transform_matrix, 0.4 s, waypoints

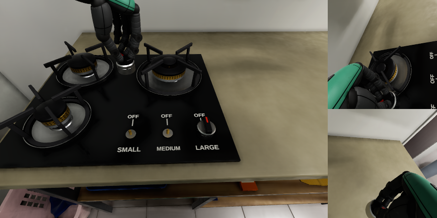R 623 -517 137, 0 0 -100, 58 -81 0, 7, tips 15 37 125, 20 59 126, 4 59 125, -12 53 122, -28 54 110. L 515 69 131, -1 0 -100, -62 78 0, 7, tips 15 -33 124, 21 -56 125, 4 -54 126, -12 -51 121, -27 -53 109. Base. Camera 238 -2 288, 64 -2 -77, -2 -100 1
right matrix: 0.814 0.581 0.004 0.623 0.581 -0.814 0.001 -0.517 0.004 0.001 -1.000 0.137; gripper: 0.007; thumb: 0.015 0.037 0.125; index: 0.020 0.059 0.126; middle: 0.004 0.059 0.125; ring: -0.012 0.053 0.122; little: -0.028 0.054 0.110
left matrix: -0.785 -0.620 -0.007 0.515 -0.620 0.785 -0.001 0.069 0.006 0.003 -1.000 0.131; gripper: 0.007; thumb: 0.015 -0.033 0.124; index: 0.021 -0.056 0.125; middle: 0.004 -0.054 0.126; ring: -0.012 -0.051 0.121; little: -0.027 -0.053 0.109
base: 0.000 0.000 0.000

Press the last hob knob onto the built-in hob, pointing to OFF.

right matrix: 0.679 0.734 0.005 0.622 0.734 -0.679 0.007 -0.499 0.008 -0.001 -1.000 0.137; gripper: 0.000; thumb: 0.018 0.057 0.116; index: 0.020 0.045 0.121; middle: 0.004 0.052 0.122; ring: -0.012 0.054 0.122; little: -0.027 0.054 0.110
left matrix: -0.975 -0.223 -0.007 0.439 -0.223 0.975 -0.004 0.009 0.008 -0.003 -1.000 0.132; gripper: 0.000; thumb: 0.015 -0.051 0.118; index: 0.020 -0.047 0.121; middle: 0.005 -0.045 0.121
